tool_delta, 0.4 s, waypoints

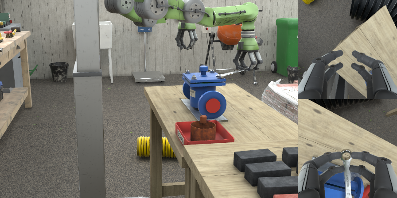R 434 350 1739, 3 100 -4, 56 -5 -83, 18, tips 19 -19 131, 18 16 129, -18 11 130, -18 -14 130. L 200 296 2154, 0 100 0, 83 0 -56, 22, tips 18 19 147, 18 -19 147, -18 -19 146, -18 19 146. Base. Camera 1315, 0 26 96, 100 1 0

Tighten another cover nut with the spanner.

R480579505499496554485t500516490i495474479m494478482r494524485 L500500500500500500499t500499500i500500500m500500500r500500500 B500500500
